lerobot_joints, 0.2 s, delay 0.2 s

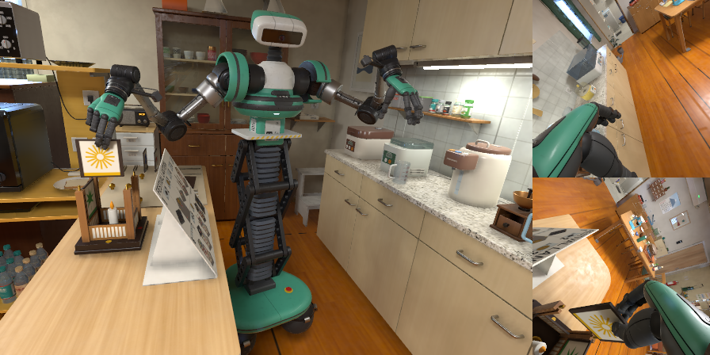R joints -15 42 62 107 42 -86 -29, 275 -681 1169, -6 -36 -93, 98 -22 2, 1, tips 15 37 124, 23 53 125, 6 53 125, -10 43 56, -22 42 51. L joints 62 33 -35 103 41 -103 37, 535 167 1268, 0 0 -100, -100 0 0, 96, tips 15 12 123, 21 -106 124, 4 -106 125, -13 -107 122, -28 -104 102. Torso joints 435. Base. Camera 1200 -678 1367, -83 46 -32, 47 88 6
{"right_j1.pos": -15.3, "right_j2.pos": 41.9, "right_j3.pos": 62.0, "right_j4.pos": 106.9, "right_j5.pos": 41.5, "right_j6.pos": -86.3, "right_j7.pos": -29.2, "right_grip.pos": 1, "right_thumb_x.pos": 14.6, "right_thumb_y.pos": 37.4, "right_thumb_z.pos": 124.2, "right_index_x.pos": 23.1, "right_index_y.pos": 53.0, "right_index_z.pos": 125.4, "right_middle_x.pos": 5.7, "right_middle_y.pos": 52.7, "right_middle_z.pos": 124.9, "right_ring_x.pos": -10.4, "right_ring_y.pos": 43.2, "right_ring_z.pos": 55.8, "right_little_x.pos": -22.0, "right_little_y.pos": 41.7, "right_little_z.pos": 50.6, "left_j1.pos": 61.6, "left_j2.pos": 32.6, "left_j3.pos": -35.1, "left_j4.pos": 102.8, "left_j5.pos": 41.0, "left_j6.pos": -103.0, "left_j7.pos": 37.4, "left_grip.pos": 100, "left_thumb_x.pos": 15.0, "left_thumb_y.pos": 12.0, "left_thumb_z.pos": 123.1, "left_index_x.pos": 21.1, "left_index_y.pos": -105.6, "left_index_z.pos": 124.2, "left_middle_x.pos": 4.0, "left_middle_y.pos": -106.2, "left_middle_z.pos": 125.3, "left_ring_x.pos": -12.6, "left_ring_y.pos": -106.9, "left_ring_z.pos": 121.5, "left_little_x.pos": -28.2, "left_little_y.pos": -104.4, "left_little_z.pos": 102.2, "t1.pos": 434.5, "forward.pos": 0.0, "left.pos": 0.0, "turn_left.pos": 0.0}

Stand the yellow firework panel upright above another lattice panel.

{"right_j1.pos": -14.9, "right_j2.pos": 40.7, "right_j3.pos": 60.1, "right_j4.pos": 105.6, "right_j5.pos": 41.4, "right_j6.pos": -83.2, "right_j7.pos": -30.3, "right_grip.pos": 0, "right_thumb_x.pos": 15.1, "right_thumb_y.pos": 48.4, "right_thumb_z.pos": 120.8, "right_index_x.pos": 21.8, "right_index_y.pos": 47.0, "right_index_z.pos": 123.1, "right_middle_x.pos": 5.4, "right_middle_y.pos": 46.8, "right_middle_z.pos": 122.0, "right_ring_x.pos": -10.7, "right_ring_y.pos": 42.7, "right_ring_z.pos": 55.5, "right_little_x.pos": -21.6, "right_little_y.pos": 41.7, "right_little_z.pos": 50.5, "left_j1.pos": 61.6, "left_j2.pos": 32.5, "left_j3.pos": -35.1, "left_j4.pos": 102.7, "left_j5.pos": 41.0, "left_j6.pos": -103.0, "left_j7.pos": 37.4, "left_grip.pos": 100, "left_thumb_x.pos": 15.0, "left_thumb_y.pos": 12.0, "left_thumb_z.pos": 123.1, "left_index_x.pos": 21.1, "left_index_y.pos": -105.6, "left_index_z.pos": 124.2, "left_middle_x.pos": 4.0, "left_middle_y.pos": -106.2, "left_middle_z.pos": 125.3, "left_ring_x.pos": -12.6, "left_ring_y.pos": -106.9, "left_ring_z.pos": 121.5, "left_little_x.pos": -28.2, "left_little_y.pos": -104.4, "left_little_z.pos": 102.2, "t1.pos": 434.5, "forward.pos": 0.0, "left.pos": 0.0, "turn_left.pos": 0.0}
